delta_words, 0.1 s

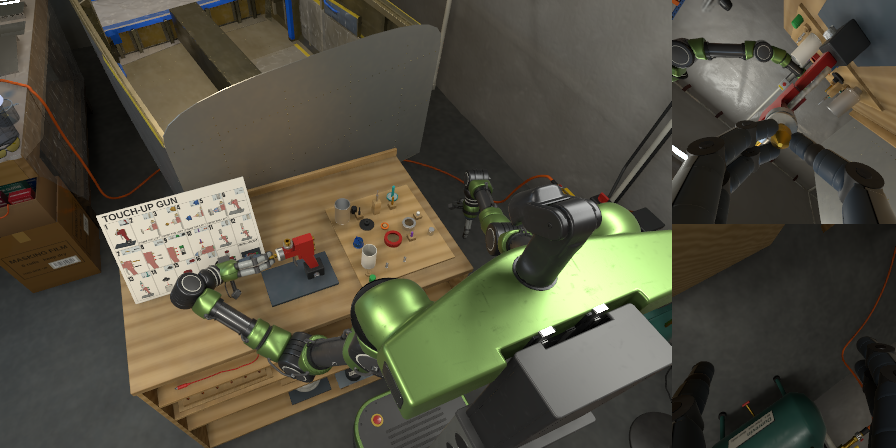R 505 1363 1078, 3 95 31, 2 -31 95, 126, tips 0 -75 146, 12 74 147, -12 74 147. L -206 1018 667, 93 0 36, -28 65 71, 7, tips 0 13 144, 12 -14 146, -12 -10 146. Base. Camera 2066, -1 79 61, 100 1 0

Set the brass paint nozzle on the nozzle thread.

R right 0 tipaway 0 L right 4 away 1 tipaway 0 close 7t500487495i500516493m500507497 B500500500
